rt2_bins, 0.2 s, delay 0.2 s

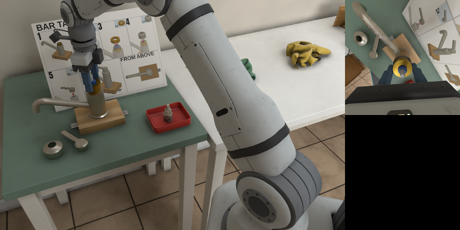R 588 -337 153, 0 0 -100, 9 -100 0, 49. Base. Camera 162 355 687, 18 -74 -65, -97 -24 0

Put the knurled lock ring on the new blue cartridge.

0 128 128 128 126 128 120 107 128 128 128
